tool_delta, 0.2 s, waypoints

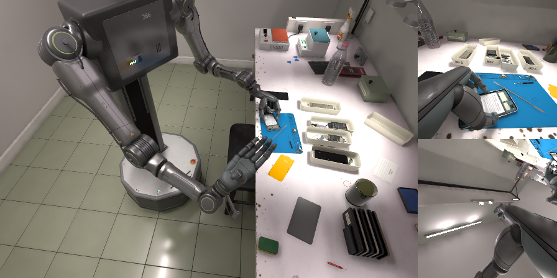R 143 584 415, 22 -97 -5, 71 13 69, 114, tips 18 -44 125, 25 155 125, 5 154 126, -15 155 122, -37 148 100. L 323 886 882, 11 79 -61, -98 -1 -19, 34, tips 19 -20 148, 18 -94 149, 8 -52 86, -12 -48 75, -26 -46 68. Camera 1658, -1 77 64, 100 1 0

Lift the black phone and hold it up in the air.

R500500500t499500500i500499500m500500500r500501500l499501498 L507500492500500500483t500493499i501509499m500500497r500499498l500499498
